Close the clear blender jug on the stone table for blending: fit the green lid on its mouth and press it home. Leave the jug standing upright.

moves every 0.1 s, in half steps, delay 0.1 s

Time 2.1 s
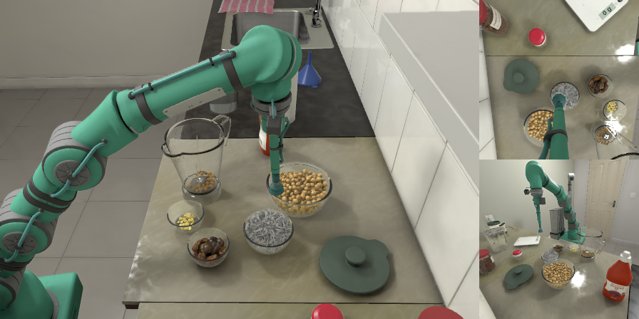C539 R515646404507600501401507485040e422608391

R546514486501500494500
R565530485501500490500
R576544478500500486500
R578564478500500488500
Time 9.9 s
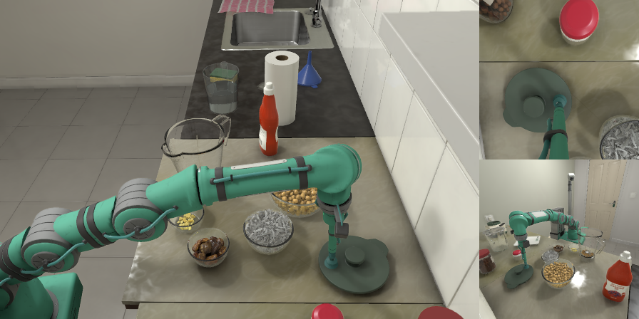C539 R547699396509600501402509485000e446641388

hold
R500488500
R498470500500500498500
R496438501501504496500
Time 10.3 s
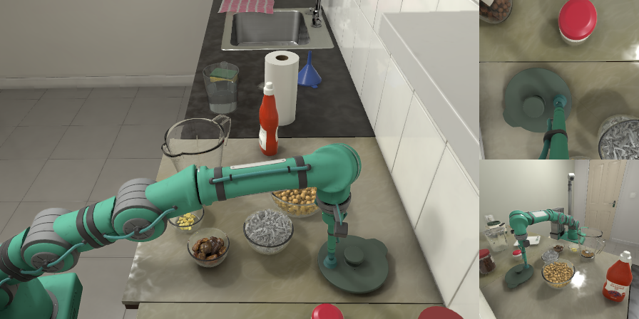C539 R547698396509600501402509486000e446641388

R494414501501514492500
R492402501505534491500
R490398501510552489500
R489402505512560489500
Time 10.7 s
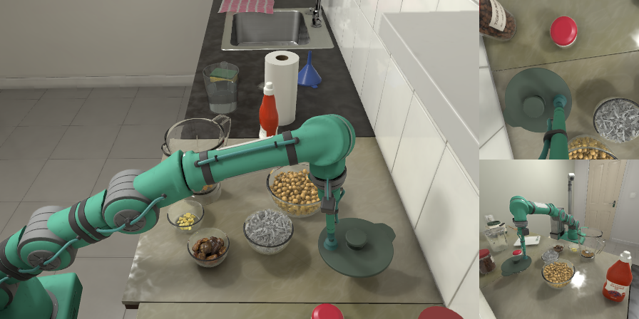C539 R545679396516599501401515505000e443635388

R483402510512562489500
R475408521513560492500
R467414532515560496500
R458428543516562500500
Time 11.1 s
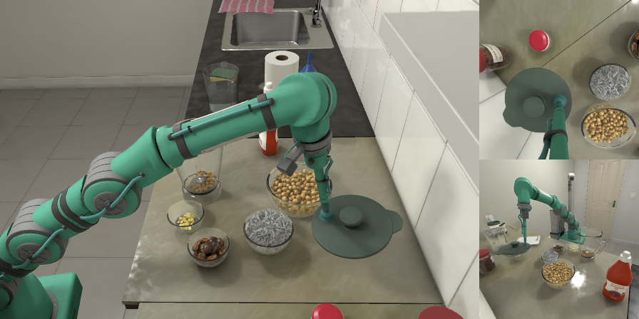C539 R540658399523597502416519550000e436624388

R448442553516560504500
R439452564513560508500
R438468570512562514500
R437482574512562516500
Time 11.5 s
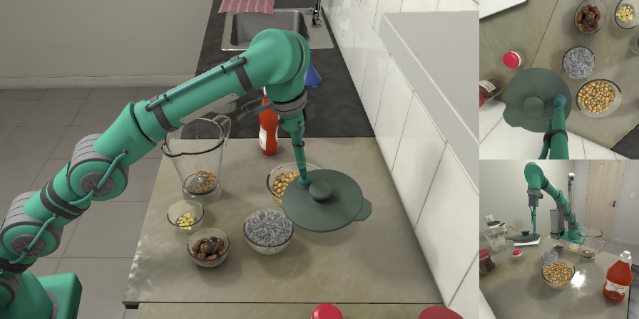C539 R528645411521598502448509585000e430617393

R437490574510560516500
R433488574508562515500
R433490576506562515500
R433492576504562513500
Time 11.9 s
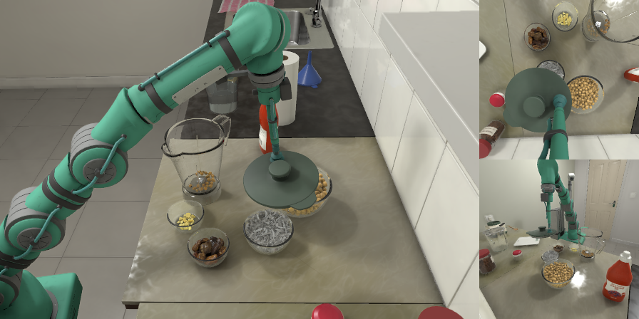C539 R514642428511599502493498600000e428617401

R433490574502562512500
R433488574503562510500
R437492576501562510500
R433486574501562508500
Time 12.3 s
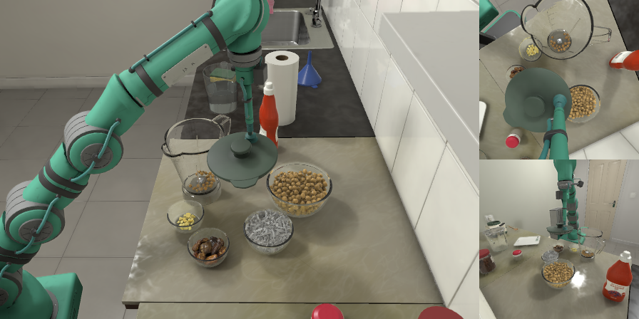C539 R499639444504600501540498592000e423614409

R435492576501562508500
R434490572499562508500
R438494570499558506500
R443510563497550508500
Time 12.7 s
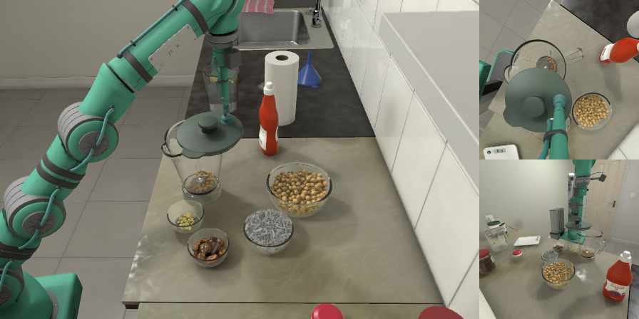C539 R484637460499600500578501563000e418614417

R451522550495540509500
R471526532495524507500
R490522515
R499512504
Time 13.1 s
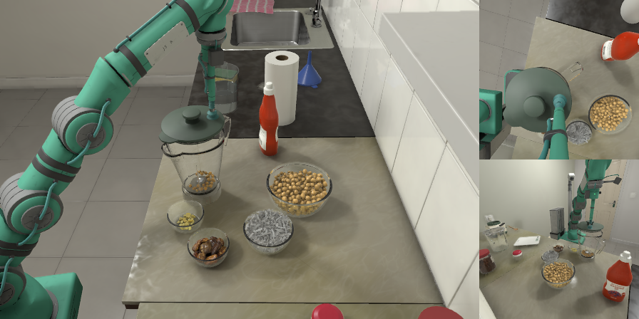C539 R476641470494600497591507541000e414613422

R500502502502500500500
hold
hold
hold
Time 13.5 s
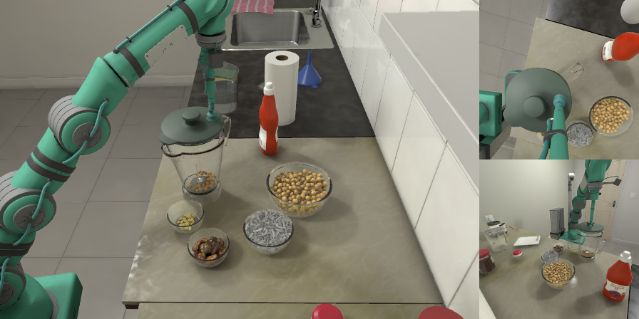C539 R476642470494600499591506541000e412612422

hold
R502502500
R504506501
hold
hold
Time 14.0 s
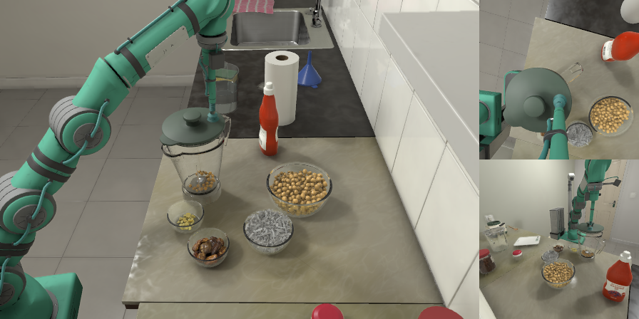C539 R476643470494600498591506541000e413613422

hold
R500510500
R500522502498500502500e487490492
R500526502
